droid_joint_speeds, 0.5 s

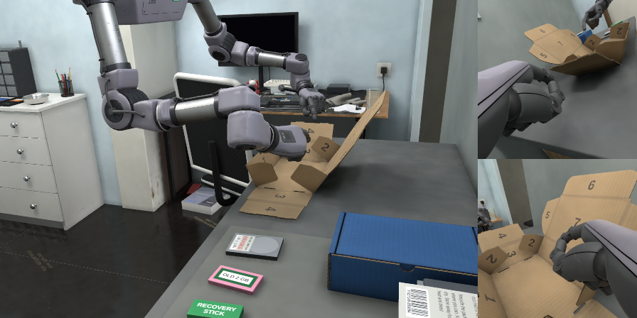R joints 7 8 94 68 -78 -24, 461 -111 944, -25 65 -71, 81 55 22, 0, tips 33 78 95, 26 110 121, 5 40 64, -11 38 59, -27 36 54. L joints -6 41 87 106 -59 -75, 412 342 897, 16 -44 -88, -59 67 -44, 0, tips 33 -78 95, 26 -110 122, 5 -40 64, -11 -38 59, -27 -36 54. Torso joints 666. Base. Camera 753 -1077 1297, -38 86 -34, 92 38 -5

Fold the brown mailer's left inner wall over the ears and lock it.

[-0.20, 0.09, -0.03, 0.41, 0.44, 0.61, 1.00, 0.000, 0.000, 0.000, 0.000, 0.000, 0.000, 0.000, 0.000, 0.000, 0.000, 0.000, 0.000, 0.000, 0.000, 0.000, 0.00, 0.00, 0.00, 0.00, 0.00, 0.00, 1.00, 0.000, 0.000, 0.000, 0.000, 0.000, 0.000, 0.000, 0.000, 0.000, 0.000, 0.000, 0.000, 0.000, 0.000, 0.000, 0.000, 0.000, 0.000, 0.000]
